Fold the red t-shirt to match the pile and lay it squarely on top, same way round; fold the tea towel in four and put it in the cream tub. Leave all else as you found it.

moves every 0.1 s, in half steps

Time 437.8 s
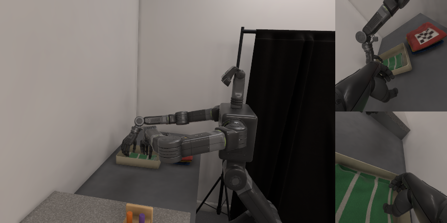C515 R446676621499599511448508415047t515516624i521578626m503578626r487578622l473580609e533618649 L482654570499600508518508402026t515474624i521433625m504432625r487432622l472430609e509598468

hold
R510494498500498500500
R520488498500494500500
R533484500498488498500
R542482498498484498500
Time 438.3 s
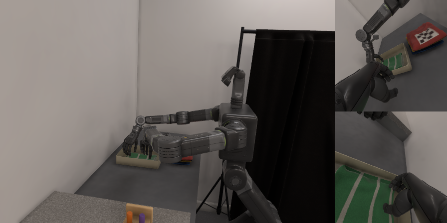C515 R449675621498599511450508414047t515516624i521578626m503578626r487578622l473580609e535618652 L482654570499600508518508402026t515474624i521433625m504432625r487432622l472430609e509598468

R546486495498482498500
R544490496497484496500
R544492494495486497500
R543494492497486496500
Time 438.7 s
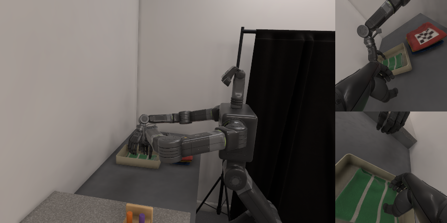C515 R459672620499600508462507408047t515516624i521578626m503578626r487578622l473580609e540619659 L482654570499600508518508402026t515474624i521433625m504432625r487432622l472430609e509598468

R545500492499488496500
R545502492499490496500
R545504490498490498500e521502523
R543508490498490498500
